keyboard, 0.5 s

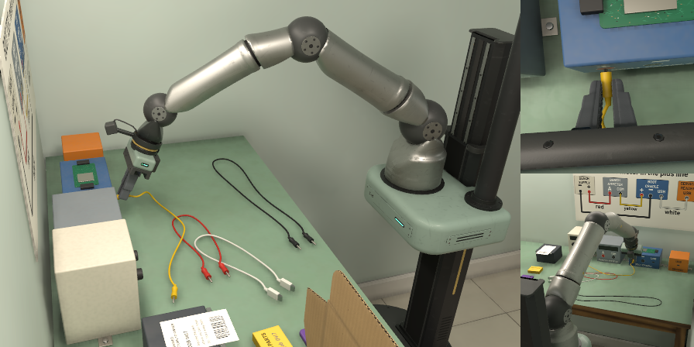R -297 691 1154, -41 90 -15, -33 0 94, 10. Base. Camera 743, 2 48 88, 100 -4 0

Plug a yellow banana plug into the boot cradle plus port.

> a6 s2 x10
